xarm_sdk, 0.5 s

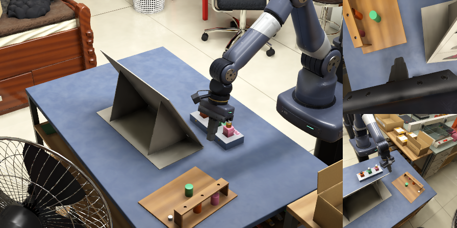R 589 4 119, 27 9 -96, 11 -99 -7, 0. Base. Camera 1508 997 1150, -50 -65 -57, -79 61 -1
arm.set_servo_cartesian([589.0, 4.3, 119.0, -176.1, -16.1, 5.2])
arm.set_gripper_position(0)
base.move(0.0, 0.0, 0.0)

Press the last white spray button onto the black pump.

arm.set_servo_cartesian([696.9, 61.3, 119.0, -175.4, -24.5, 11.5])
base.move(0.0, -0.1, 0.0)
